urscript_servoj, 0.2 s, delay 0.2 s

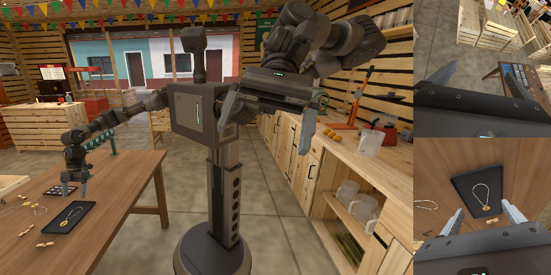R joints 66 40 -76 73 -61 -11 71, 640 -299 887, 28 25 -93, -69 72 -1, 85. L joints 33 128 -9 129 -56 -3 -17, 407 566 1370, 77 29 -57, 48 -86 20, 110. Torso joints 819. Base. Camera 638 705 1467, -61 -70 -36, -74 67 -3
servoj([1.1564, 0.6931, -1.3265, 1.2701, -1.0675, -0.1914, 1.2367]) # right
rq_move(59) # right
servoj([0.5834, 2.2367, -0.1649, 2.2578, -0.9687, -0.0457, -0.3015]) # left
rq_move(0) # left
set_torso([0.819])
set_base([0.000, 0.000, 0.0000])

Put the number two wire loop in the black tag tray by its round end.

servoj([1.2120, 0.7326, -1.3376, 1.3414, -1.1192, -0.1703, 1.2953]) # right
servoj([0.5826, 2.2362, -0.1650, 2.2585, -0.9686, -0.0470, -0.3010]) # left
set_base([0.000, 0.000, -0.0001])
